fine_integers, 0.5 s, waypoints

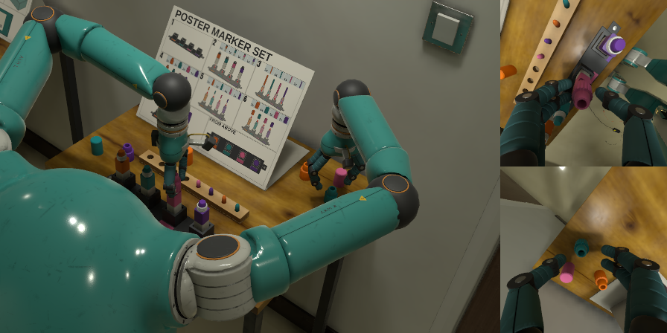R 620 -235 72, 0 1 -100, -58 82 0, 51, tips 0 -35 145, 12 34 146, -12 34 147. L 383 36 120, 1 0 -100, -93 -38 -1, 34, tips 0 26 145, 12 -25 146, -12 -25 147. Base. Camera -436 -502 1069, 67 30 -67, 47 -88 7
62004,-23514,7160,-9498,29875,108,5148,0,-3479,14494,1151,3366,14641,-1152,3392,14661,38254,3556,12026,-26072,17492,-121,3380,0,2602,14533,1152,-2493,14648,-1151,-2485,14662,0,0,0

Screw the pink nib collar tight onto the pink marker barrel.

62012,-23510,7221,-9493,29870,108,5161,0,-3488,14491,1151,3375,14634,-1151,3401,14655,38488,3511,12067,-31427,1094,-159,3398,0,2586,14526,1152,-2433,14642,-1151,-2421,14656,-14,-14,0
